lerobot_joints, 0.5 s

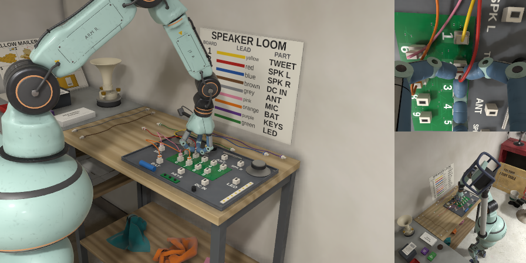R joints 19 42 104 22 34 -11, 463 -121 32, 1 18 -98, 89 -45 -7, 7, tips 0 -13 132, 10 7 133, -7 4 130. Torso joints 306. Base. Camera -412 -900 603, 69 61 -39, 67 -74 2
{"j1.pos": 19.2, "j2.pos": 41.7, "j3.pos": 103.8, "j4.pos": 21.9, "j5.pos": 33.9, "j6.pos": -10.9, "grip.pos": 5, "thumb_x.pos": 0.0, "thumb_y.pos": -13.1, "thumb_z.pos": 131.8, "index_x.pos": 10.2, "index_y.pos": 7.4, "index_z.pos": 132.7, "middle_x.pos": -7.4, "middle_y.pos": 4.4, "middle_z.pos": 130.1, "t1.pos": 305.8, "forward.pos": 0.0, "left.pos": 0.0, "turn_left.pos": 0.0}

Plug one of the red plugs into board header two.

{"j1.pos": 19.2, "j2.pos": 42.0, "j3.pos": 103.7, "j4.pos": 22.2, "j5.pos": 33.6, "j6.pos": -10.2, "grip.pos": 0, "thumb_x.pos": 0.0, "thumb_y.pos": -3.2, "thumb_z.pos": 125.3, "index_x.pos": -3.8, "index_y.pos": -2.1, "index_z.pos": 121.2, "middle_x.pos": 1.0, "middle_y.pos": -1.1, "middle_z.pos": 123.7, "t1.pos": 305.8, "forward.pos": 0.0, "left.pos": -0.1, "turn_left.pos": 0.0}
